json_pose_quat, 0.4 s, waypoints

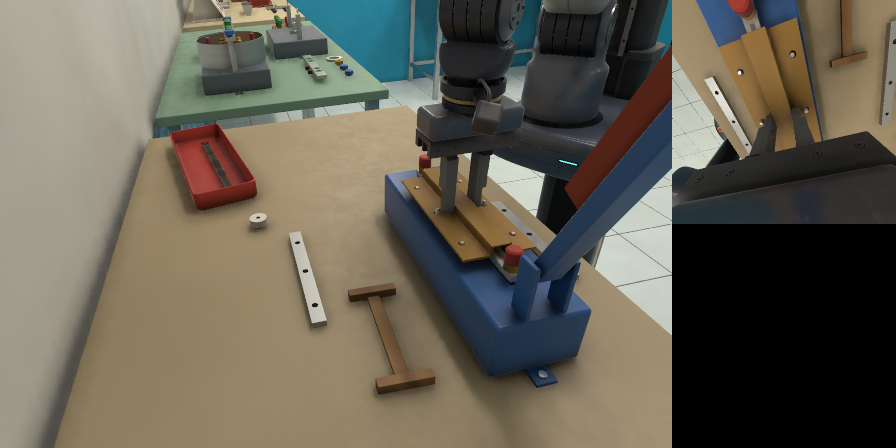R 536 105 101, 0 0 -100, 87 -49 0, 25. Base. Camera 983 391 399, -54 -65 -54, -74 67 -5
{"arm": {"position": [0.536, 0.105, 0.101], "rotation": [0.001, -0.862, -0.507, 0.001], "gripper": 0.025}, "base": [0.000, 0.000, 0.000]}

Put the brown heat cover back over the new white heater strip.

{"arm": {"position": [0.535, 0.105, 0.094], "rotation": [0.002, -0.862, -0.507, -0.001], "gripper": 0.020}}
